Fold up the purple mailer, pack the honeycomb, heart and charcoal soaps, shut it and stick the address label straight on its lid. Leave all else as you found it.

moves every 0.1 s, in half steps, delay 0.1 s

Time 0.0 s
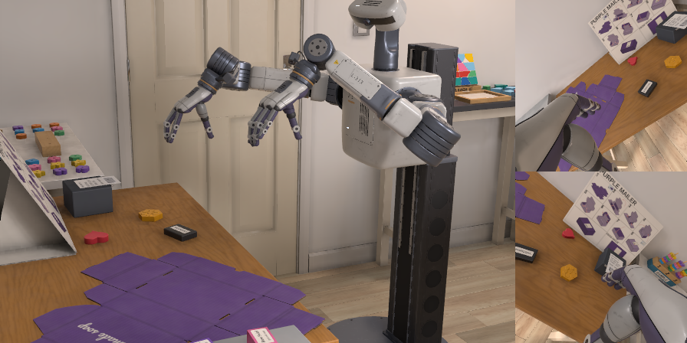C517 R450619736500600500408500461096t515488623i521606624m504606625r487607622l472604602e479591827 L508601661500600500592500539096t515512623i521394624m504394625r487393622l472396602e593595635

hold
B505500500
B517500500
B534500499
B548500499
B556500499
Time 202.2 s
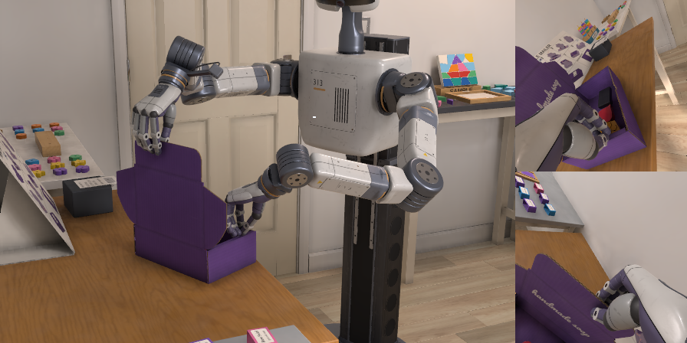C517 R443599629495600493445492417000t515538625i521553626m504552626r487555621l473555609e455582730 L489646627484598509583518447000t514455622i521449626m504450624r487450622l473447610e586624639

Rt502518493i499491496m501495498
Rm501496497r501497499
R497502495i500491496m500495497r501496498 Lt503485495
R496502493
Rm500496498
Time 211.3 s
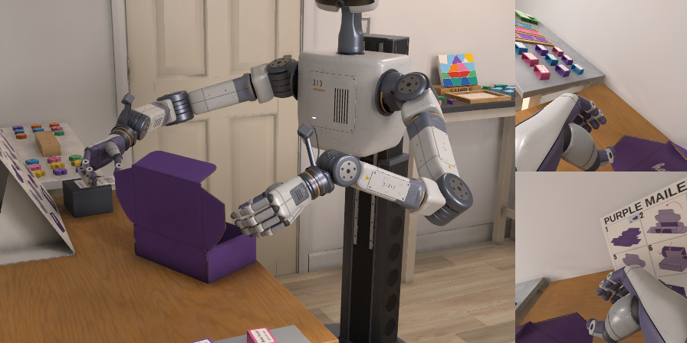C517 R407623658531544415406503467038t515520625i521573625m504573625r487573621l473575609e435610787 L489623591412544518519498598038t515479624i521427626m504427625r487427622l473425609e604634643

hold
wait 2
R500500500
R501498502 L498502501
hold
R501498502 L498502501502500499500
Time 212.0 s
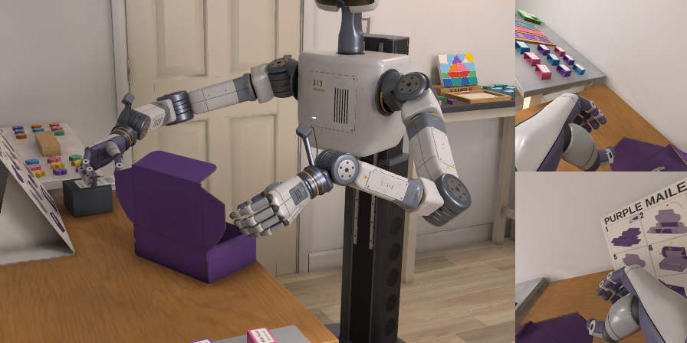C517 R407623658531544415406503467038t515520625i521573625m504573625r487573621l473575609e435609787 L489623591412544517518498598038t515479624i521427626m504427625r487427622l473425609e604634643

hold
hold
hold
R516500488498500501500 L485500509498500501500
R529500475t500503500i500496500m500497500r500497500l500497500 L467500518497500502500t500499500i500501500r500503500l500503500
R541500463498500501500t500506499i500498500m500498500 L454500528t500494499i500504499m500501500
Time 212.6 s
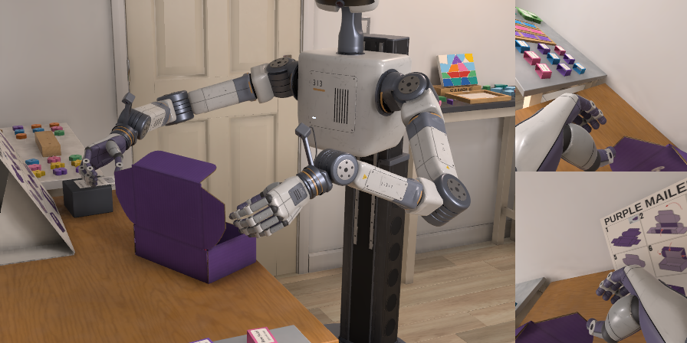C517 R408622658531543415406503467038t515520625i521573625m504573625r487573621l473575609e435610787 L488623591412544518518497598038t515479624i521427626m504427625r487427622l473425609e603634643

R541500463t500505500i500496500m500495500r500496500l500495500e506512471 L455500530t500495500i500506500m500504500r500505500l500504500
R536502471t500505500i500496500m500495500r500496500l500495500 L465500531t500496500i500505500m500505500r500506500l500505500
R530498479i500496500m500495500r500496500 L475500527t500497500i500504500m500505500l500505500
R517500490t500501500i501500500m500499500r500496500 L488500515t500497500i500503500m500505500
Rt500506498i500497499m500498499 Lt500495499i500503499m500501500
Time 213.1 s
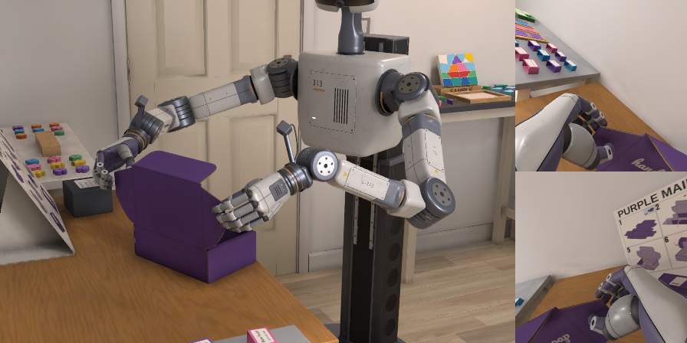C517 R417623651530543415406502467025t515527624i521567625m504567625r487567621l473568609e436613781 L479623598412544517518498598026t515474624i521433625m504432625r487434622l473431609e595636645

Rt500501500i500497500m500499500 L500500500t501489497i500507498m500502499
Rt500504499i500498500m500498500r500496500l499495500 Lt501489497m500502499r500505500l500505500
Rt500501501i500498501m500496501l499496500 Lt501488497i500507499m500503499
Rt500503500i500496500m500495500r500496500l500496500 Lt499504503i500500502m500503501r500506500l500505500
Ri500495500m500495500r500495500l500495500 Lt499510503i500499502r500501499l500504500
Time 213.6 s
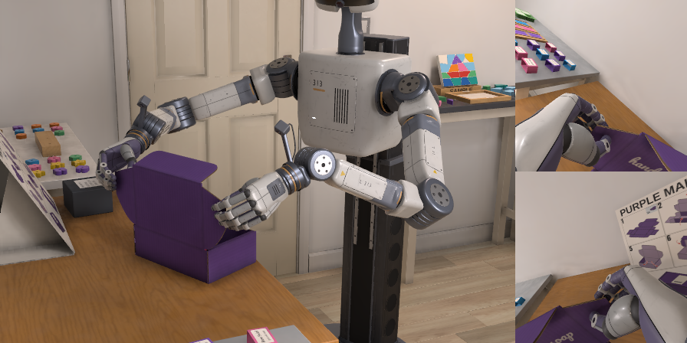C517 R418623650531543415406502467018t515531624i521565625m504564625r487562621l472565609e436614781 L478623599412544517518498598008t516462621i521442623m504436624r487437622l473437609e595637645

Rt500504500i500495500m500494500 Li500501501m500503501l500504500
Ri500495500m500495500r500495500l500496500 Li500505500m500505500l500505500
Rt500498500i500495500m500494500r500501500l500496500 Li500505500m500505500l500505500
Ri500495500m500494500l500496500 Li500505500m500505500l500505500
Ri500495500l500496500 Li500505500m500505500
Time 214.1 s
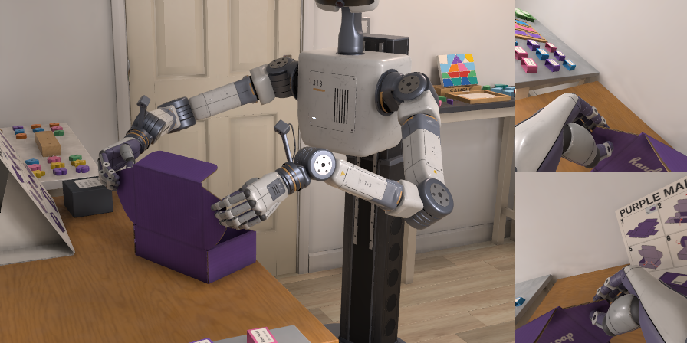C517 R418623650531543415406502467008t515533625i521557626m504555626r487559622l472558609e436613781 L478623599412544517518498598013t515471624i521445626m504442625r487438621l473444609e595637645

Rt500503499i500498499m500499499r500499500l500495500 Lm500505500l500502500
Rt501510498i500497498m500498498l500495500 Lt500496499i500502499m500501499
Rt501517495i499494497m500497497r500498499 Lt501488498i500505498m500501499r501501500
Rt502518494i499493497m500494497r500497499 Lt501481495i499508497m500504498r501502500
Rt502515495r501496499 Lt501482495i499509497l500504500
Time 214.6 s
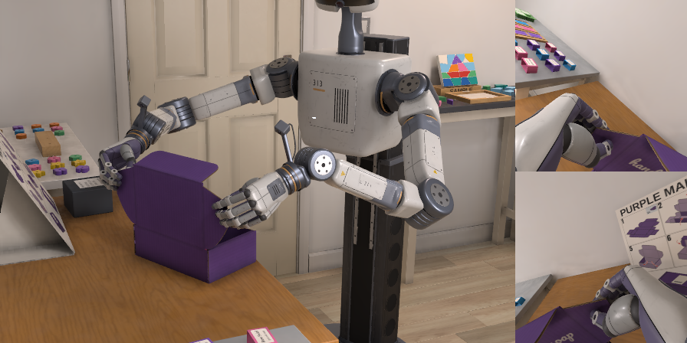C517 R418623650531543415406502467002t515535624i521551624m504553625r487559622l472551609e436614781 L478623599412544517518498598004t516467624i521450625m504446625r487438621l473447609e595637645

Rm500492497l500499500 Li499510496m501506498
Rt502515495i500494498 Li499511496r500502499
Rl500499500 Lt502484494
Rt502516495i500493498r500498499l500499500 Lm500505498r500501500
R500500500500500500500
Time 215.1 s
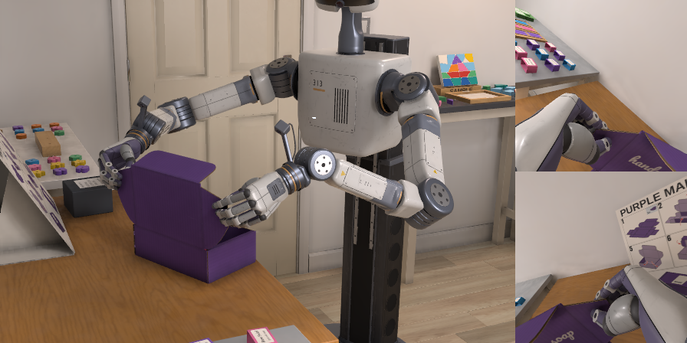C517 R418623650531543415406502467000t515536623i521550624m503552626r488557621l472550609e436614781 L478623599412544518519498598000t515465624i521451625m505449625r488441621l473451609e595637645

hold
hold
hold
R502502499i499493497m501492496 L501500497
hold
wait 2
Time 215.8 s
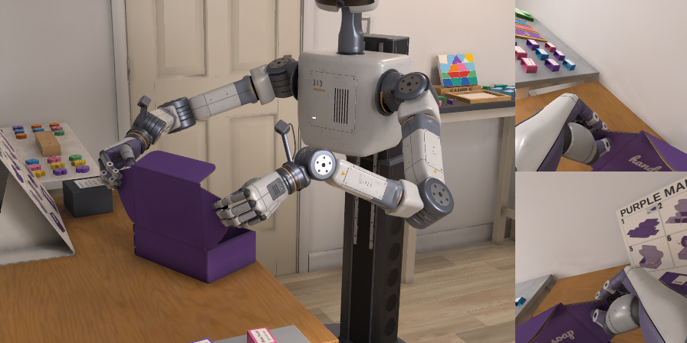C517 R418622650531543415406502467000t515536624i521549624m503552626r488557621l472549609e436614781 L478623599412544518519498598000t515465624i521452625m504450625r488441621l473451609e595637645

R510502508497508502500 L508502509498492504500
R519504516496516505500 L514502522494482506500
R528504523498528504500 L515502533493472504500
R531502521498536501500 L513502537497464502500
R534502514499540498500 L509502537501458502500e465546547
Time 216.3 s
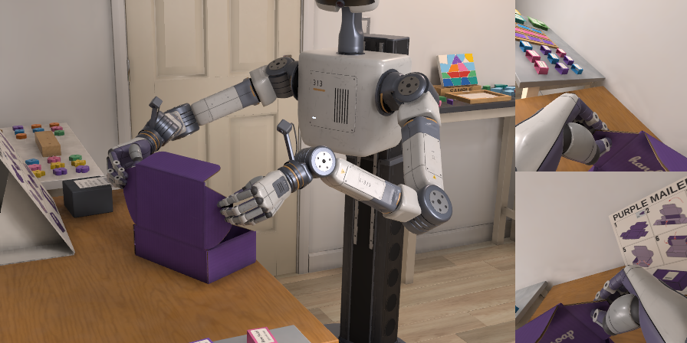C517 R421623653519542411402499479000t515536624i521549624m503552626r488557621l472549609e438619782 L481623602409542505506502600000t515465624i521452625m504449625r488441621l473451609e595642649

R539502509499542498500 L503502540501458502500
R543502504499540498500e526534454 L497500542500460500500
R545502501500538500500e526528447 L492500545500462500500
R544502494500534500500e528524438 L485502544501466502500
R542502488499532498500t501515495i499492496e532524433 L480504543501468502500
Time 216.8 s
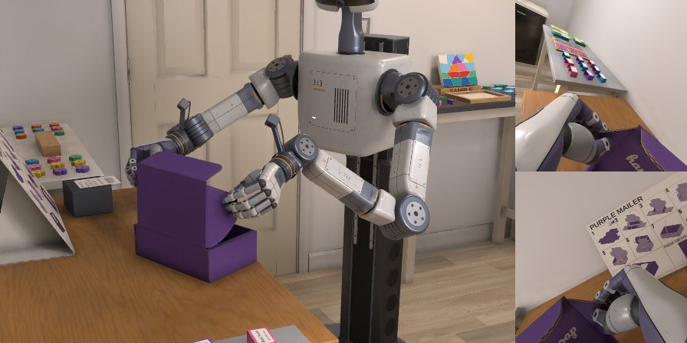C517 R429623656489541410401499512000t515537624i521550624m503551625r488555621l472549609e444629775 L482623610413541474472501596000t516464623i521451625m504450625r488441621l473451609e585651660

R541504482499530498500e533518431 L475502539500472500500e443500526
R540504478499526498500 L471502537500474500500m500501499r500501500e449488508
R535504474500522500500t500515494i500491496m501496498 L468502532500480500500e458478493
R532504471500516500500 L466502528500484500500e460474489
R523504476500508500500 L470502521t499484494m500501500r500501500e473480491
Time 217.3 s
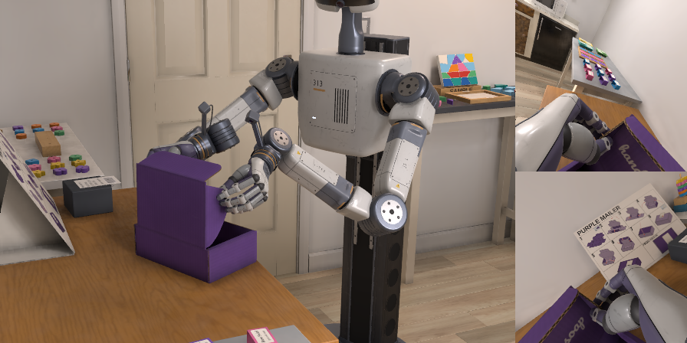C517 R436623652468541414406499535000t517537624i520552625m504550625r488555620l472549609e451633760 L478623617421541455451501587000t517464624i521449626m504450624r488442621l473451609e573651665

Rt497514495
L486504508502504499500t498486495m500504498
R512504488
hold
hold
R520512495495492503500t496514495 L496512517496508505500t497487495r500501500e519504493
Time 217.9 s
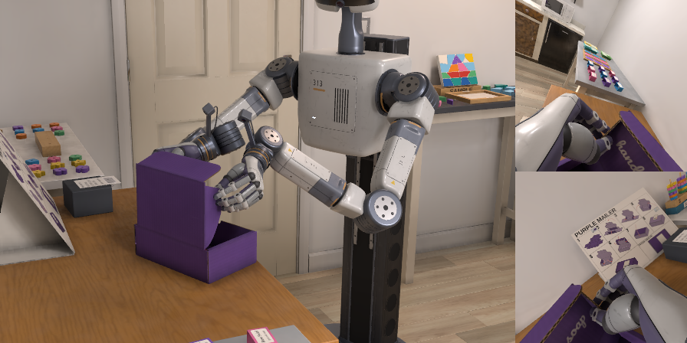C517 R437623651464541416408499539000t517537624i520553625m504552625r488555620l472549609e454633755 L476623618423541451447501585001t518463623i521446627m504448625r488443621l473451609e570648664

R527520502490490506500 L506520525491508508500e537512496
R534528510489488509500 L512528530489510509500e546520502
R532530511491488508500 L511530529493510507500e541522510
R530532510493488504500t496513495 L510532527494510506500e539522509
R527534509495490503500 L508534525496508505500
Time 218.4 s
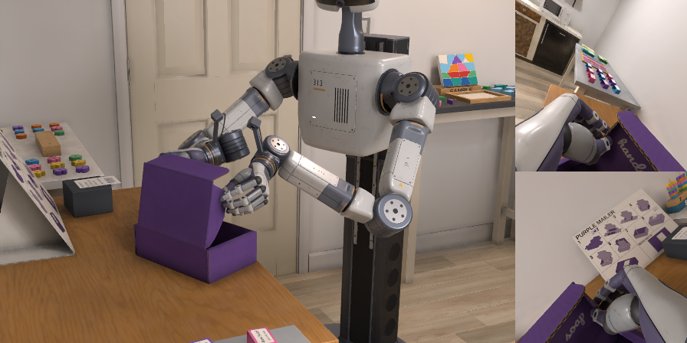C517 R440626655464533413407496537001t516537624i520554625m504553626r488555620l472549609e454636760 L480626621420533450448504585002t517463623i521445627m504448625r488444621l473451609e577651664

R525538510497492502500 L507536524497508502500
R522540510498494501500 L509538523498506501500t498487496i498517494m501503499r500501500
R517542508500494500500 L509540518
R512542509 L508542514
R509540511t501513495i499485494m501493497 L509542511t501486495i501517493r500501500
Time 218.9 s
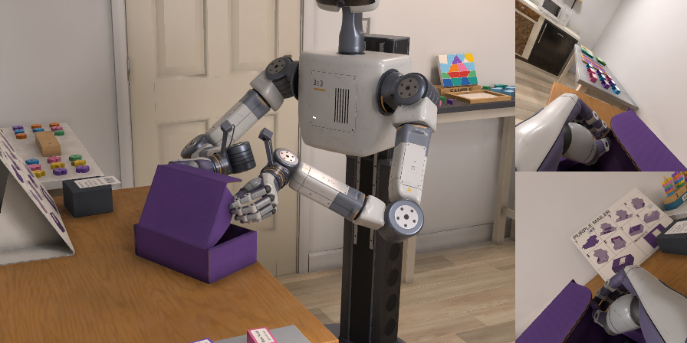C517 R444632660464527411407494535001t512537624i521555626m504552626r488555620l472549609e455641767 L484632626418527450449506586002t514464624i519446627m504449625r488445621l473451609e585656667

R509536511 L509536511
R507526507e497502514 L505526509
Rt502514495i499486494m500496498 Lm499500500r500501500
hold
hold
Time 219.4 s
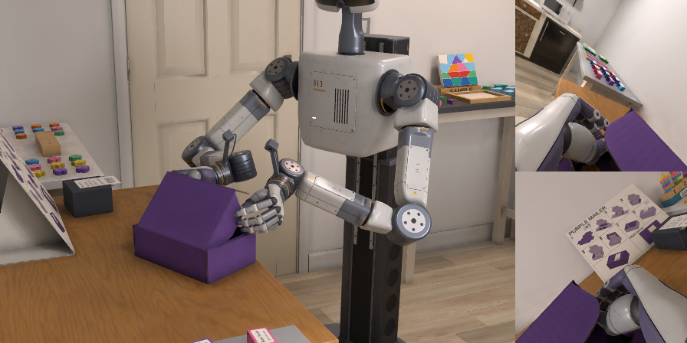C517 R445638663465527410406494534000t513537624i522553625m505551626r488555620l472549609e455643771 L487638627418528450450505586000t517464624i526448626m504451624r488446621l473451609e590658669

Li493516493m501503498r500501500
Rt500507498i498493497m500498499 Lt498487496i493516494m501502499
Rt499500500i499500500m500501500 Lt499489496i495515494
R504504495t500498500i500502500m500502500r500502500l500502500 Lt500490497
Rt500496500i501504500m500504500r500505500l499505500 Lt501490497m500501499
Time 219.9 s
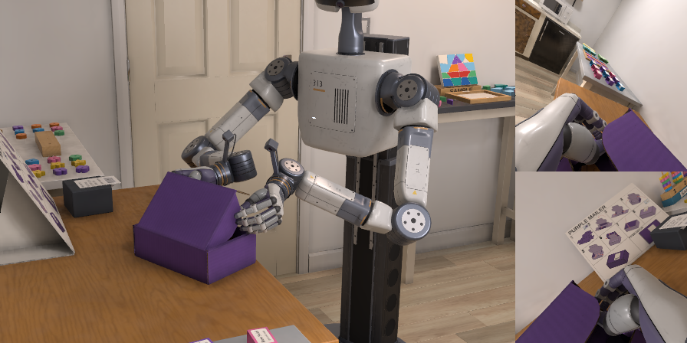C517 R445638663466528410406494534002t513535624i522554625m504552626r488555620l472549609e455643771 L487638627418528451450505586000t515464624i522447626m505451624r488447621l473451609e590658669

Rt500491500i501510500m500511500r500509501l499512500
Rt501493500i500510499m500512500r500507501l499515501 Li497513495
Rt501498500i499508499l500512500
Ri498504499l501507500
Lt502490497
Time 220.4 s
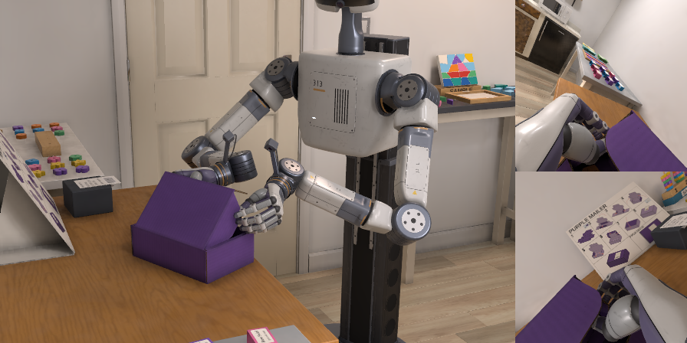C517 R446639662467528410406494533023t514528624i522567625m504565625r488564621l472566609e455643771 L487638628418528451450505587000t515465624i521449626m504451624r488447621l473451609e590658669

Ri499500501r500501500
Ri500497501m499500500 Lm500500501
Rm499499500
R508502509i500496500
R523504526t501500500
R538504540i500496499m500499499 L495504503
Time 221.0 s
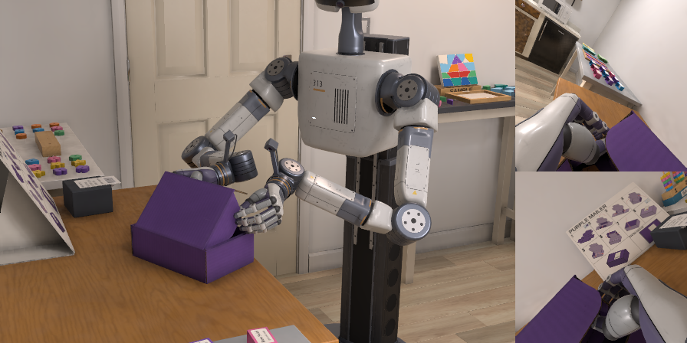C517 R447639663467528410406494533022t514529624i521568626m503565626r488565621l473567609e455643771 L487638628417528451450505587000t515465624i521449626m504451625r488447621l473451609e590658669

R544504546i500495499e521526530
R530500545506494501500t500487500i500508499m501512500r500512500l500512500e513520541
R499496545515484502500t500475501i500524499m501521501r500524500l498523500e484494559
R471488541525476503500t500468500i500538497m500528501r500525501l499528496e455462568
R458484538531474504500i500525499m500522500r500520500l500518495e443444568
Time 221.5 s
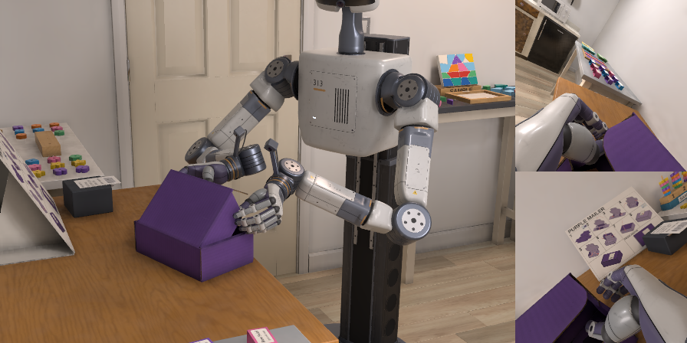C517 R452639674472534410404491527056t515511625i521584626m504581626r488583622l471586610e457646780 L487638628417528452451505587000t515465624i521450625m504450625r488447621l473451609e590658669

R455480530531474504500i500509500m500514499r500512499l501509496e446436561
R455476526529472506500i500498501e451430558
R453472519528472504500i500497501l500502499e456426551
R453470515530472503500
R456466506530474503500 Lt503490497i499511495m500501499
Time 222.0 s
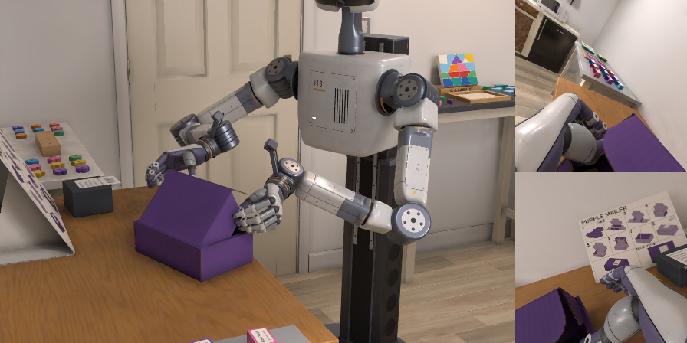C517 R442634681491555417401484501090t515494624i521600625m504599625r488599621l473598606e444631795 L487638628417529452451505587000t515465624i521450625m504450625r488447621l473451609e590658669

R463460497531474504500
R473454486529474506500
R481452477529474506500
R490454469528472504500
R498456462530472503500
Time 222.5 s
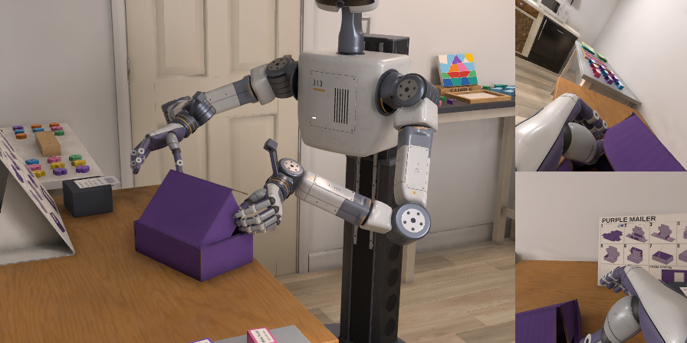C517 R435624679505574433405483475090t515494624i521599626m504599625r488599621l473598606e437616796 L486638628417529452451505587000t516465624i521450625m504451624r488447621l473451609e590658669

R503460458530474503500e483448442
R509460457531474504500e488452435
R511464456529472506500e493454431
R515468456529472506500
R518474454529474506500 Lt503490497i498512495m499500500
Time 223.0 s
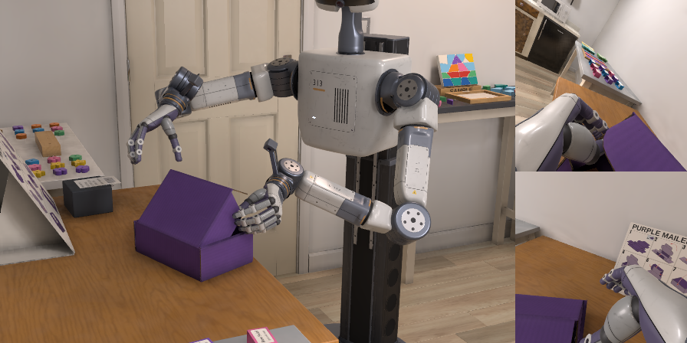C517 R437615669515589456414490450090t515494624i521599626m504599625r488599621l473598606e434604782 L486638628417529452451505587000t516465624i521450625m504451624r488447621l473451609e590658669

R525476452531474504500
R529484452531472504500
R530492453529472506500
R534500456528474504500 Lm501501499
R537508456528474504500
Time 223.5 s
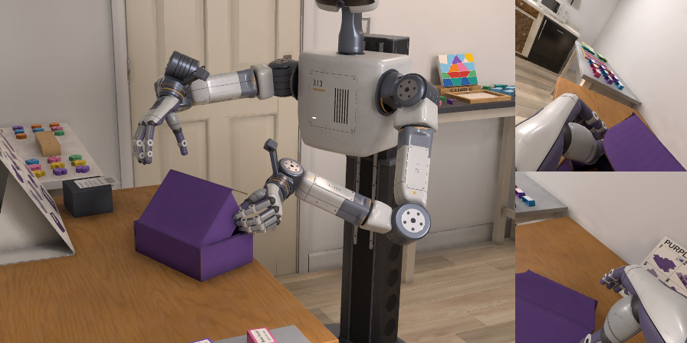C517 R444611659518597484428502431090t515494624i521599626m504599625r488599621l473598606e436595763 L486638628417529452451505587000t516465624i519451625m503450624r488447621l473451609e590658669

R538512458529474506500
R539514460529472506500
R540516462529474506500
R540516462528474504500
R532514468524480504500
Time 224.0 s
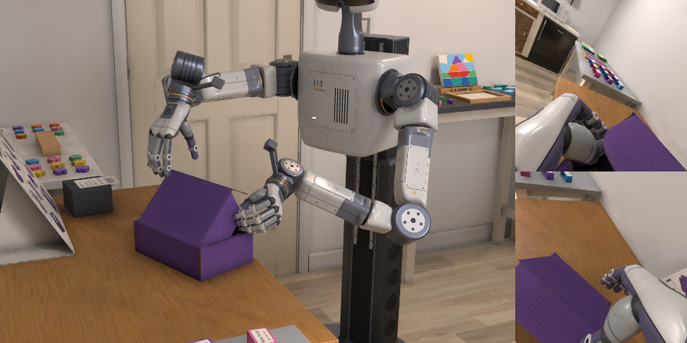C517 R453615651515598512445519419090t515494624i521599626m504599625r488599621l473598606e444589744 L486638628417529452451505587000t516465624i519451625m504451624r488447621l473451609e590658669

R517506485513488502500
R504502495
Lt501489497i501510496
R498502501
R501504502t500504500i500496500m500496500r500496500l500498501
